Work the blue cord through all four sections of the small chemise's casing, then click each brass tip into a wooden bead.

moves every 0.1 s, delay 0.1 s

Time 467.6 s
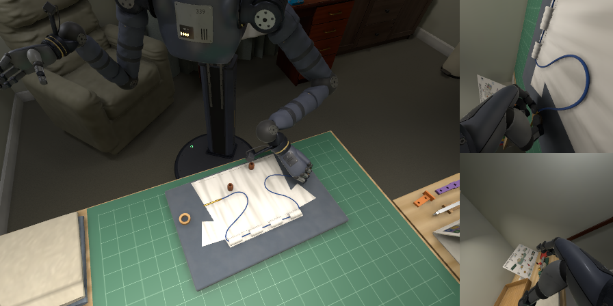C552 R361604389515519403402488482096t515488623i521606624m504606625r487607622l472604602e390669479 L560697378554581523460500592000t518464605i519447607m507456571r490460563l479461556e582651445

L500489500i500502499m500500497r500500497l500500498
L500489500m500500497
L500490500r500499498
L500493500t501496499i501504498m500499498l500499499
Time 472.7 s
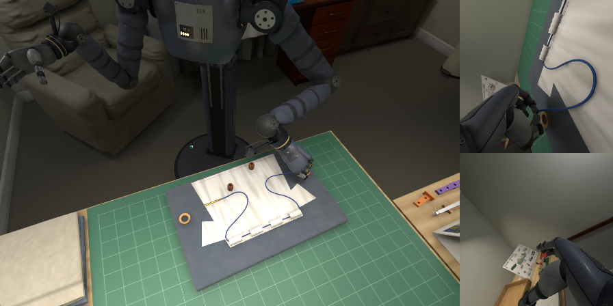C552 R361604389515519403402488482096t515488623i521606624m504606625r487607622l472604602e390669480 L559692378554581523460500592000t518462605i519446607m506457564r491459557l478459551e583649443

hold
L497495500498499501500t501495498i501506497
L493490501495497502500t501496498i501505497m500499499r500499499
L490487503492494504500t501496499
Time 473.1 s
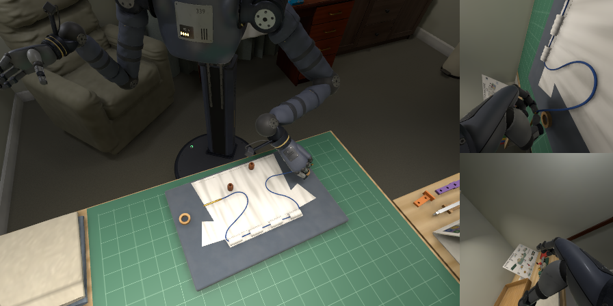C552 R361604389515519403402488482096t515488623i521606624m504606625r487607622l472604602e390669480 L558690378553582522459502591000t518462605i520447607m506456563r490458557l478459551e583650443

L489486503489492506500r500499499
L489486503488491507500
L489488503487490507500i500504498
L489490503486490507500
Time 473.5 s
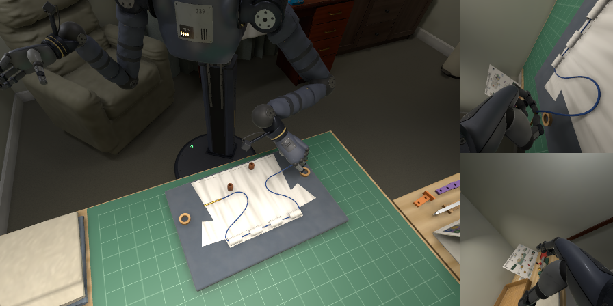C552 R361604389515519403402488483096t515488623i521606624m504606625r487607622l472604602e390669480 L553685379542590514448512584000t518463606i520447607m506455562r490457556l478459551e581652445

L488492504487490507500
L488494503487490507500
L488494503487490507500e484514513
L488495503486490507500e478517518
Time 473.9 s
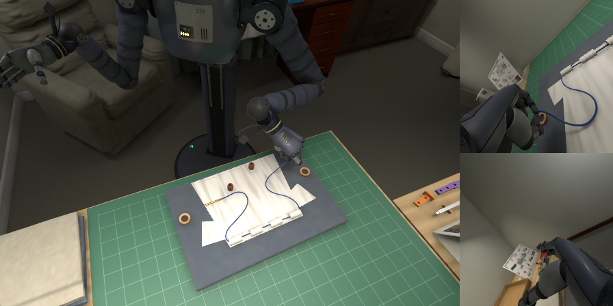C552 R361604389515519403402488483096t515488623i521606624m504606625r487607622l472604602e390669480 L548682379532595502435520574000t518463606i519446608m506455562r490457556l478459551e576657449

L488496503486491507500e474518521
L488496503487491507500e472517522
L488496503487490507500e471515521
L488497503486490507500e476511518
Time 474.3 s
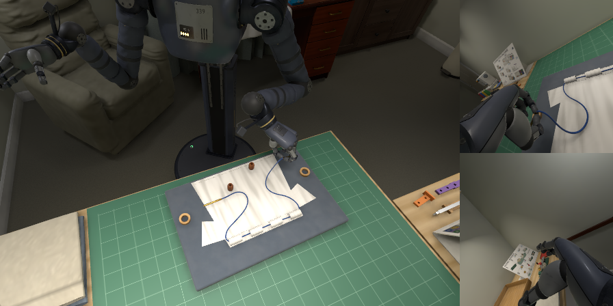C552 R361604389515519403402488483096t515488623i521606624m504606625r487607622l472604602e390669480 L542679380520597484421526556000t518463606i519446608m506455562r490457556l478459551e565665458

L489497503486490507500
L489498504487490507500
L488498503487491507500
L487498503486491507500
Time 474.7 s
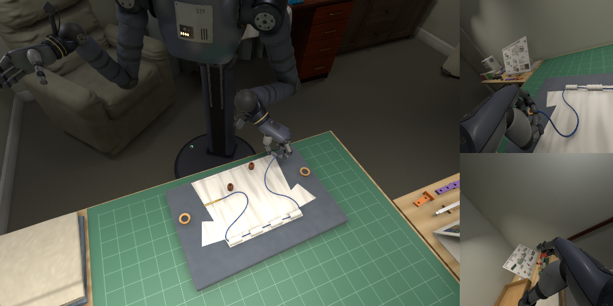C552 R361604389515519403402488483096t515488623i521606624m504606625r487607622l472604602e390669480 L537678381513594467411526538000t518463606i519446608m506455562r490457556l478459551e556668465

L487498503486490508500
L487498503487490508500
L487498503487490507500e485503509
L486498503486491507500e486502508
